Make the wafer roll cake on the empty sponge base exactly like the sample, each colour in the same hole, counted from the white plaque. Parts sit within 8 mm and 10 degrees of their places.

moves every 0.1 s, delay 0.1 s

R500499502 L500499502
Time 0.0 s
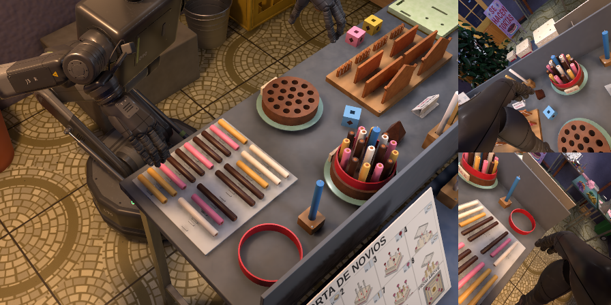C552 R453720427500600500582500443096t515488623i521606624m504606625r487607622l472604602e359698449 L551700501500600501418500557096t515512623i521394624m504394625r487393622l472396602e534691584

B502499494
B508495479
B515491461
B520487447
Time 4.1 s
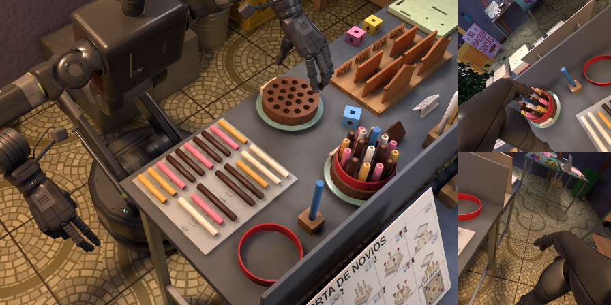C552 R421739387527596511551495414096t515488623i524605624m506606625r490540566l478539560e337730443 L539700461501600501432500574096t515512623i521394624m504394625r487393622l472396602e539691546

R558539488503497496500e545540471
R570531495501494498500e552532471
R579523503498492499500e558522472
R584515511496490501500e562512475
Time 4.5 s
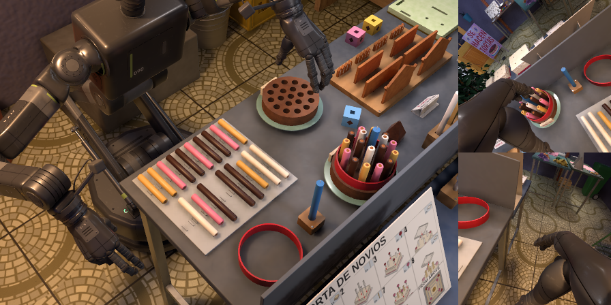C552 R445756382532593518556497417096t515488623i524605624m506606625r490540566l478539560e353746432 L539700461501600501432500574096t515512623i521394624m504394625r487393622l472396602e539691546

R586507517492489503500e565503478
R584499521490489504500e565495481
R578493525488490504500e562489486
R571488527486491504500e557483490
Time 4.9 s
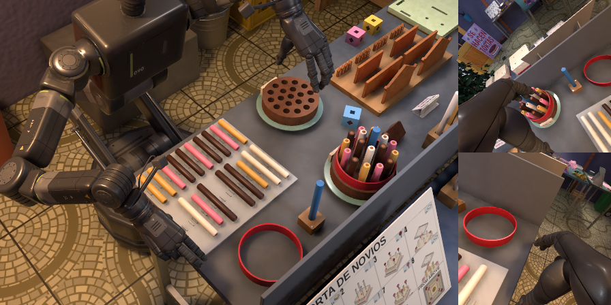C552 R474759386527595514566493425096t515488623i524605624m506606625r490540566l478539560e378748423 L539700461501600501432500574096t515512623i521394624m504394625r487393622l472396602e539690546

R563484527485491504500e551479495
R553484525485492504500e545479498
R543485522487493503500e538480500
R533487518489495502500e530483501
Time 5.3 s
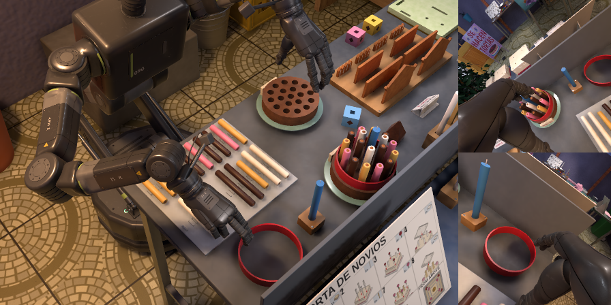C552 R501754396519598498576484437096t515488623i524605624m506606625r490540566l478539560e398741420 L539700461501600501432500574096t515512623i521394624m504394625r487393622l472396602e539690546

R524489514491497502500e522487502
R515492510494498501500e515491502
R507495506
hold
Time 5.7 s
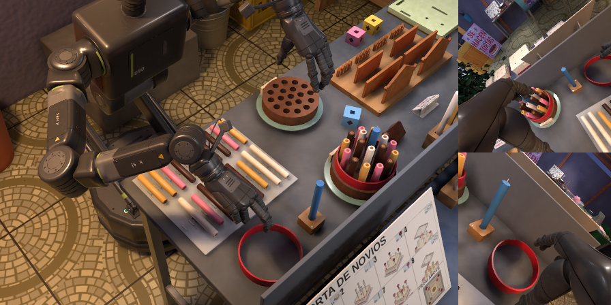C552 R510751400517598488579480442096t515488623i524605624m506606625r490540566l478539560e407735420 L539700461501600501432500574096t515512623i521394624m504394625r487393622l472396602e539690546

hold
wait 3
R498497502
hold
hold
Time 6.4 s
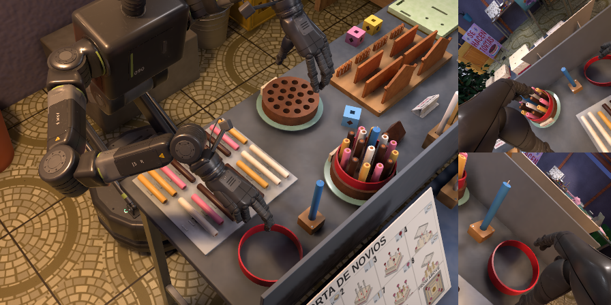C552 R510751400517598488579479443096t515488623i524605624m506606625r490540566l478539560e407735420 L539700461500600501432500574096t515512623i521394624m504394625r487393622l472396602e539690546

hold
R500508501t500503501i500494501m500497500
R500518501499500500500t500509501i500488501m500491500
R500533501t500512501i500486501m500488500
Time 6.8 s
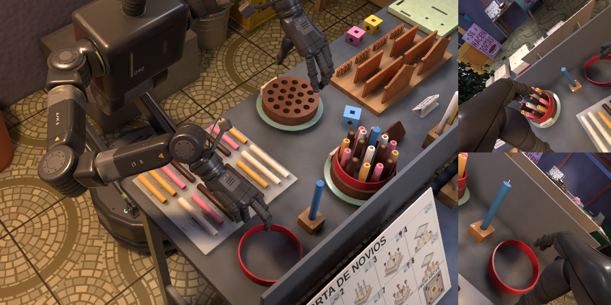C552 R509752400517598488579479443096t515489623i524602625m506605625r490540566l478539560e407735420 L539700461501600501432500574096t515512623i521394624m504394625r487393622l472396602e539690546

R500540501t500511500i500488500m500488500
R499538501t500511500i500489500m500488500
R499528501t500513500i500489500m500488500
R499514501t500514500i500489500m500488500
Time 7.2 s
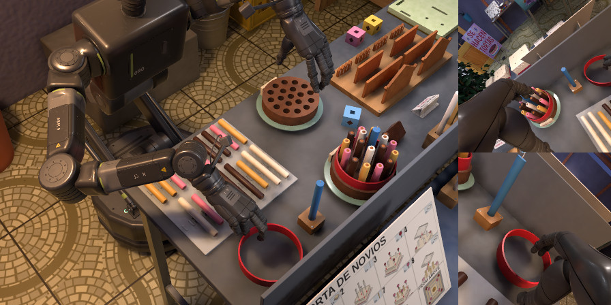C552 R510765400517598488579479443072t515502624i524587626m506591625r490540566l478539560e405742420 L539700461500600501432500574096t515512623i521394624m504394625r487393622l472396602e539690546

Rt500512500i500488500m500488500
Rt500511500i500488500m500488500
R500499501t500509500i500487500m500488500
Rt500509500i500494500m500488500
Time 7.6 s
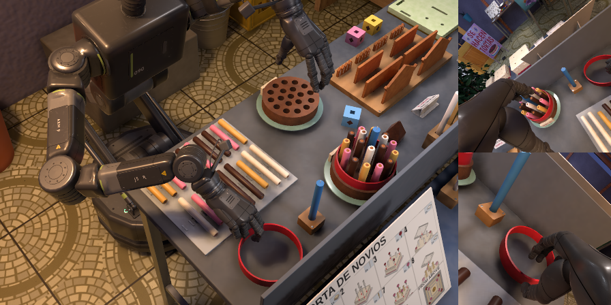C552 R509769400517598488579479443039t515519624i524571626m506574625r490540566l478539560e404745421 L539700461501600501432500574096t515512623i521394624m504394625r487393622l472396602e539690546

Rt500509500i500495500m500495500
Rt500503500m500496500
Rt500504500
R499499501t500504499i499497499m500496499
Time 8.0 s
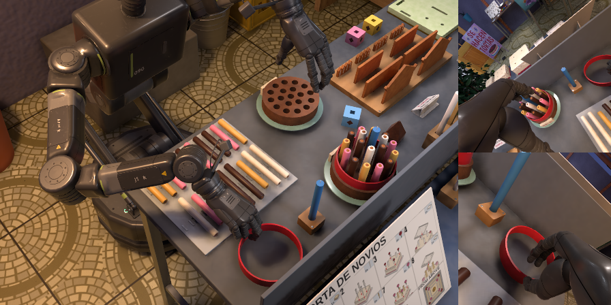C552 R509769400517598488579479443023t515527624i524565626m506566625r490540566l478539560e404745421 L539700461501600501432500574096t515512623i521394624m504394625r487393622l472396602e539690546

R499503501t500502500i500500499m500499500
R499508501t500501500i500501500
R500514501e500504500
R500516500
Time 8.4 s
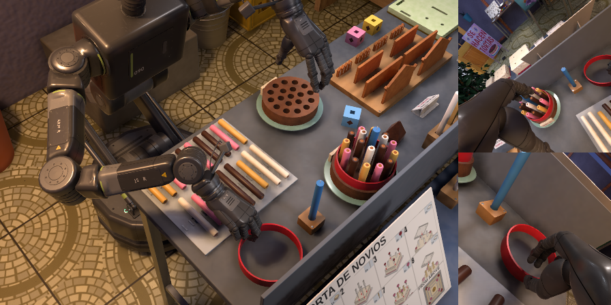C552 R509771400517598488579479443020t515529624i524564625m506564625r490540566l478539560e404745421 L539700461501600501432500574096t515512623i521394624m504394625r487393622l472396602e539690546

R500515500
R499512501
R499507502
hold
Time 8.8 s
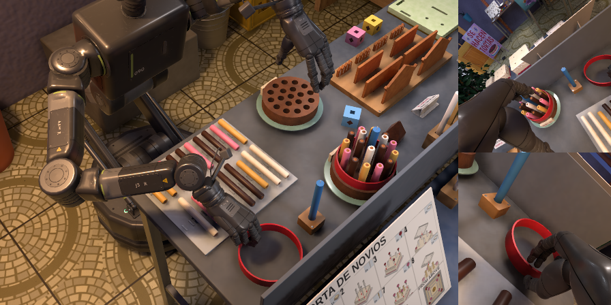C552 R509777400517598488579479443020t515529624i524565626m506564625r490540566l478539560e403747421 L539700461500600501432500574096t515512623i521394624m504394625r487393622l472396602e539690546

R500499501
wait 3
R500499501t500502500i500497500m500497500
R500500501t500505500i500494500m500495500
Rm500495500
Rt500504500i500494500m500495500
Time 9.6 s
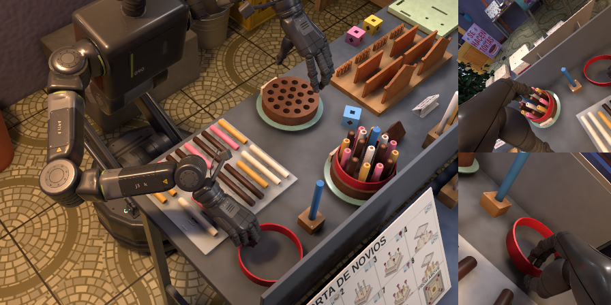C552 R509778400517598488579479443016t515531624i524562626m506562626r490540566l478539560e403748421 L539700461501600501432500574096t515512623i521394624m504394625r487393622l472396602e539690546

Rt500504500i500494500m500495500
Rt500504500i500494500m500495500
Rt500504500i500494500m500494500
Rt500505500m500495500
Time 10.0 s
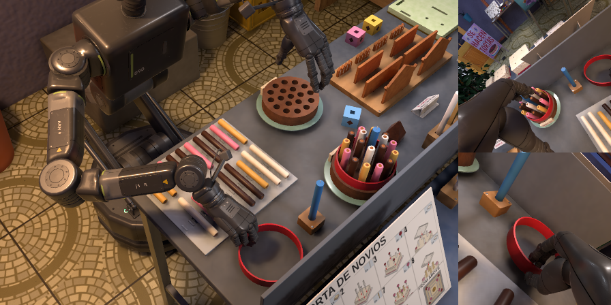C552 R509778400517598488579479443004t515536624i524555626m506556626r490540566l478539560e403748421 L539700461501600501432500574096t515512623i521394624m504394625r487393622l472396602e539690546

Rt500502499i499497499m500499499
R500497501t500508497i498495497m500498497r500501498l500500499
R500490501t501513494i498493496m500495496r500500497l501500497
R500479501t501515495
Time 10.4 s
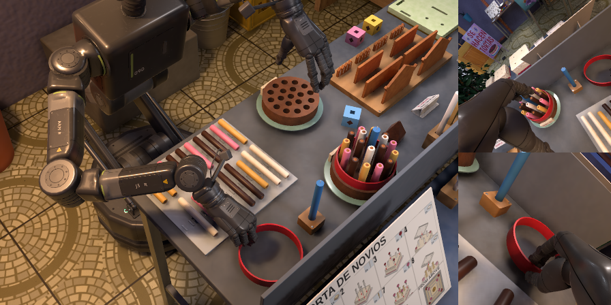C552 R509778400517598488579479443001t515537625i524553626m506553626r490540566l478539560e403748421 L539700461501600501432500574096t515512623i521394624m504394625r487393622l472396602e539690546

R500464501t502513495r500500497l501501497
R500455503r500500497l501501497
R499450509500499500500i498492498m499493497e507476498
R499453519500497501500r500500497l500500498e506477499
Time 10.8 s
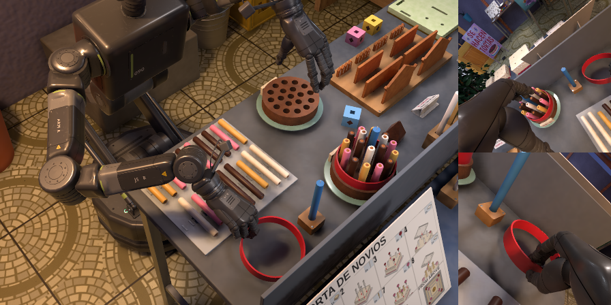C552 R510767400517598488579479443000t515539624i524553625m507554625r490540562l479540556e405743420 L539700461501600501432500574096t515512623i521394624m504394625r487393622l472396602e539690546

R498463535500494501500e504483500
R498475549500491500500t502512496r500501497l500500498e503490500
R498486559500490500500
R499491562500489500500
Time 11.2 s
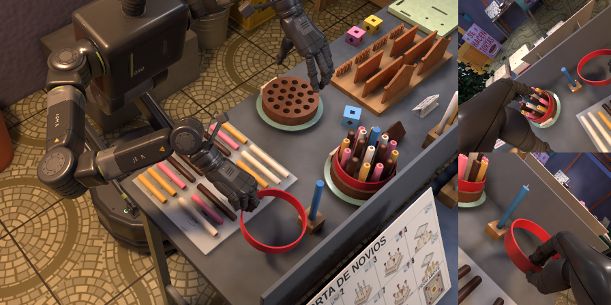C552 R509753412517598489583479448000t515538624i524552626m506553625r490540559l479540553e406736420 L539700461501600501432500574096t515512623i521394624m504394625r487393622l472396602e539690546

R500494563500489500500i498494497r500501498l500501499
R500494562500489500500
R501494562500489500500
R503494563500489500500r500501499l500501499e522494505
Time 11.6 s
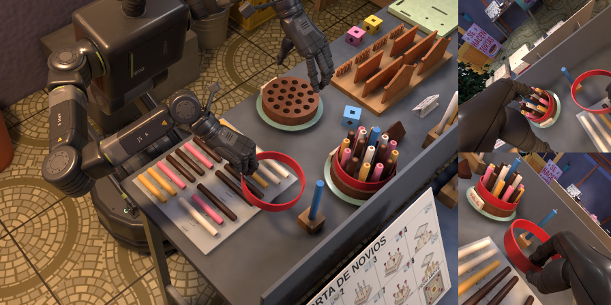C552 R509751432519598491589479459000t515538624i523552626m506553625r490541557l478541552e409736421 L539700461500600501432500574096t515512623i521394624m504394625r487393622l472396602e539690546

R505495562500489500500e526493507
R507495562500488500500e530493509
R509495562501488500500e534495512
R511495561501489500500e537494514
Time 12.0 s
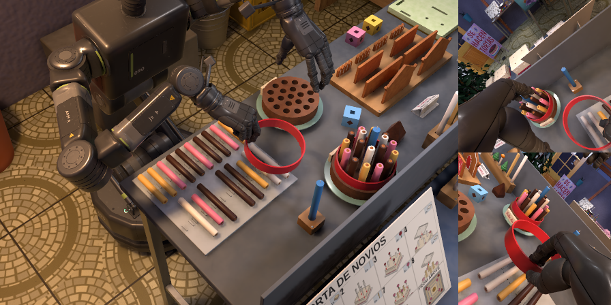C552 R511749459520598494594479474000t515538624i523552625m506553625r490542556l478542551e419733423 L539700461501600501432500574096t515512623i521394624m504394625r487393622l472396602e539690546

R513495561500489500500
R515496561500489500500
R518495559500489500500
R520496559501489500500
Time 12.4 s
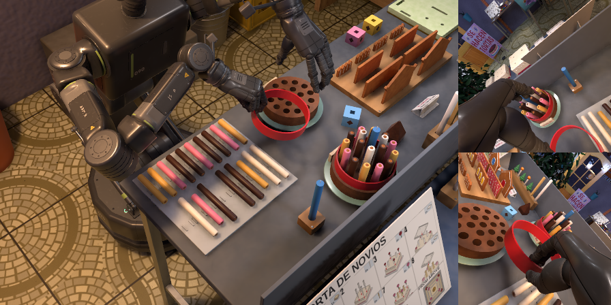C552 R516748479520598496597480487000t515538624i523552625m506553625r490542556l478542551e434731429 L539700461500600501432500574096t515512623i521394624m504394625r487393622l472396602e539691546

R519499555500490500500
R518501549500491499500e531496526
R513505536500493499500
R508508523501495499500
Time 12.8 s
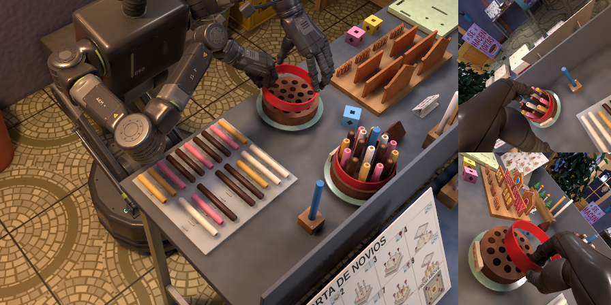C552 R523747501520598499598480500000t515538624i523552625m506553625r490542556l478542551e449729440 L539700461500600501432500574096t515512623i521394624m504394625r487393622l472396602e539691546

R502508510
hold
hold
hold
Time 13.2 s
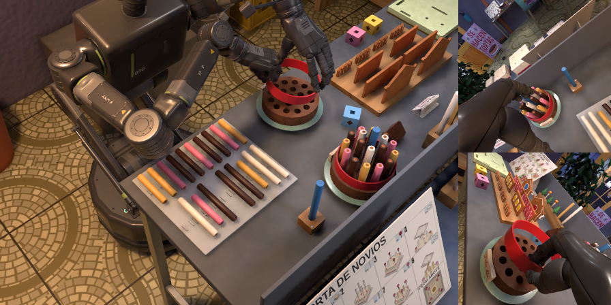C552 R527750509520598501598480506000t515538624i523552625m506553625r490542556l478542551e452730443 L539700461500600501432500574096t515512623i521394624m504394625r487393622l472396602e539691546

hold
hold
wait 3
R498505499500500498500
R498512499500500497500
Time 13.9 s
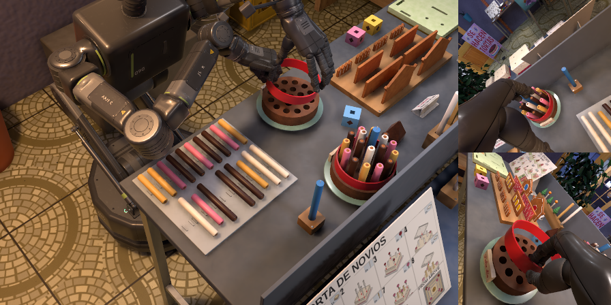C552 R527750509520598501598480506000t515538624i523552625m506553625r490542556l478542551e452730443 L539700461500600501432500574096t515512623i521394624m504394625r487393622l472396602e539691546

R498520499500500496500
R498523500500500495500
R497523500500500495500
R497521500500500496500
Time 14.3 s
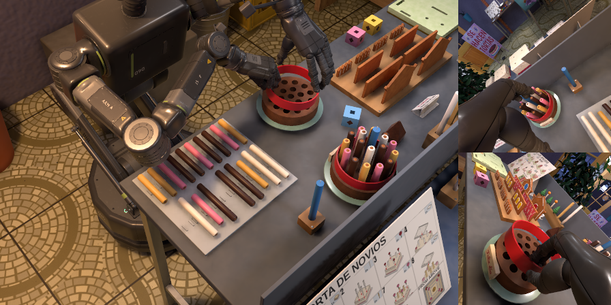C552 R527757509525597501597475506000t515538624i523552625m506553625r490542556l478542551e451735441 L539700461500600501432500574096t515512623i521394624m504394625r487393622l472396602e539691546

R498516500500500497500
R498512500
R499506500
R499502500
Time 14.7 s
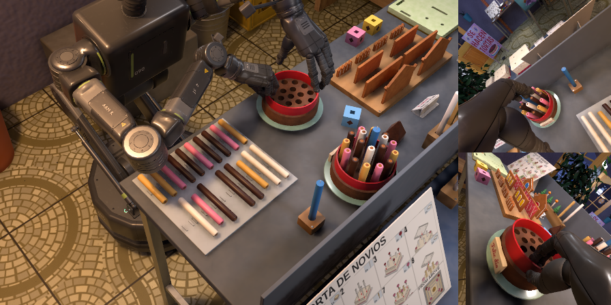C552 R526764509529596501596471506000t515539624i523552625m506553625r490542556l478542551e449741440 L539700461500600501432500574096t515512623i521394624m504394625r487393622l472396602e539691546

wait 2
Rt501506498i500497499m500497498
R499500500t500501500i500500501m500499500
Rt500499500i500501500m500501500
Rt500498500i499501499m500502500
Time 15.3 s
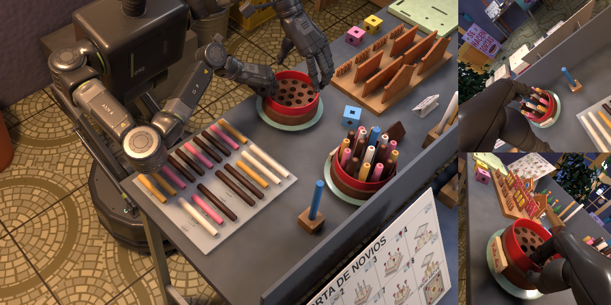C552 R526764509529596501596471506000t515538624i524553626m507554625r490542556l478542551e449742440 L539700461500600501432500574096t515512623i521394624m504394625r487393622l472396602e539691546

Rt500498500i500504500m500502500
Rt500497500i500503500m500503500
Rt500490500i500511500m500510500r500500503l500499503
Rt500488500m500510500r500499503
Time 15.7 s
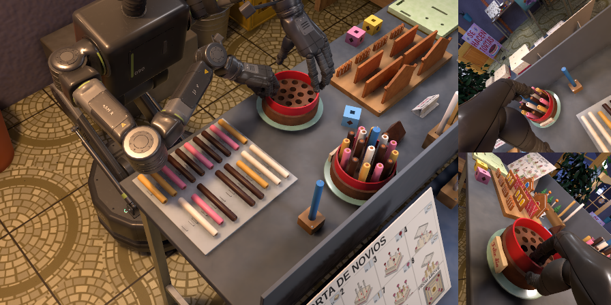C552 R526764509529596501596471506006t515535624i523557626m507557625r490542556l478542551e449742440 L539700461500600501432500574096t515512623i521394624m504394625r487393622l472396602e539691546

Rt500492500r500498507l501498506
Rt500498500l500499503
R499497500l500500503 L498497501
R498492500499500500500r500500502l500500502e498499503 L498492502e500500497
